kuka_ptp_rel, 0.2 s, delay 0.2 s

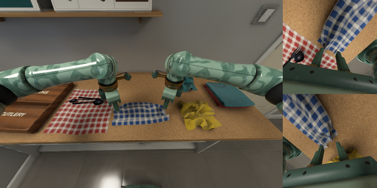R joints 100 34 -87 107 125 -112 44, 489 -124 898, 0 1 -100, 91 -42 0, 38. L joints 99 35 -85 111 125 -114 48, 473 125 899, 0 0 -100, -91 -42 0, 38. Torso joints 230. Base. Head 0 46. Camera 195 0 1265, 70 0 -72, 0 -100 0

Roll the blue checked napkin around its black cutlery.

R: PTP_REL {A1 1.31, A2 0.27, A3 -1.65, A4 1.18, A5 0.05, A6 1.40, A7 7.59}
R: GRIP(41.4)
L: PTP_REL {A1 1.54, A2 0.39, A3 -1.83, A4 1.47, A5 -0.12, A6 1.82, A7 8.52}
L: GRIP(41.4)
